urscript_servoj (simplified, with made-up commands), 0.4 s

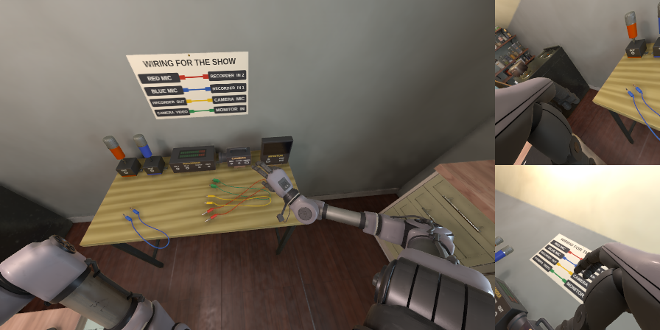R joints -30 54 112 -89 -34 129, 469 -391 241, 88 -15 -46, 47 8 88, 80, tips 15 -1 124, 25 94 126, 5 95 125, -11 40 66, -27 37 60. L joints 40 -19 104 -30 -103 11, 586 204 310, 9 -4 -100, -93 -36 -7, 96, tips 15 12 123, 26 -105 124, 5 -106 125, -16 -106 122, -40 -102 103. Torso joints 649. Base. Head -46 49. Camera 215 -56 780, 46 -47 -75, -72 -70 0
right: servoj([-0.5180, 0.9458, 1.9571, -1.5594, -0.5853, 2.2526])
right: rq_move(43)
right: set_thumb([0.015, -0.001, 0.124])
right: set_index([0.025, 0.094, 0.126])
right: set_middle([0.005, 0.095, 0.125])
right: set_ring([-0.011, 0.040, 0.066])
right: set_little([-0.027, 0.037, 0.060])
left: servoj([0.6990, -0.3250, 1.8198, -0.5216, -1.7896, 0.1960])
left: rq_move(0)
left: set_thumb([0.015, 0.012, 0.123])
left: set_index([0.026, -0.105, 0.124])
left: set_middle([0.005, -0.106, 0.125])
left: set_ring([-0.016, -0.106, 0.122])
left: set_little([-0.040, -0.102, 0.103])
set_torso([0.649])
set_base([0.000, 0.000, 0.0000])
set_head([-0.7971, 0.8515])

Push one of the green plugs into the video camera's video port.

right: servoj([-0.3469, 0.7605, 1.8354, -1.3480, -0.6251, 2.0626])
right: rq_move(128)
right: set_thumb([0.015, 0.016, 0.124])
right: set_index([0.023, 0.077, 0.126])
right: set_middle([0.005, 0.077, 0.125])
right: set_ring([-0.011, 0.040, 0.067])
set_base([0.000, 0.000, 0.0001])
